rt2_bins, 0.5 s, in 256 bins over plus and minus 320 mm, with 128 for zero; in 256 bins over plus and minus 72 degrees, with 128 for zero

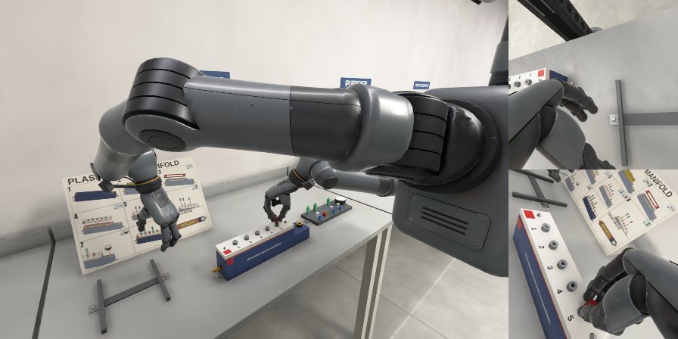R 462 154 119, 1 0 -100, 73 68 1, 3, tips 17 38 123, 25 58 124, 6 56 124, -13 42 57. L 526 515 133, 37 23 -90, 67 60 44, 72, tips 17 -2 124, 28 -91 125, 6 -91 125, -13 -41 67. Base. Camera -87 522 491, 84 -44 -30, -47 -88 -2

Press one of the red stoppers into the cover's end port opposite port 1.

0 128 128 125 128 128 128 255 128 128 128 128 128 128 128 128 128 128 128 128 128 128 128 128 128 128 63 128 128 128 128 128 128 128 128 128 128 128 128 128 128 128
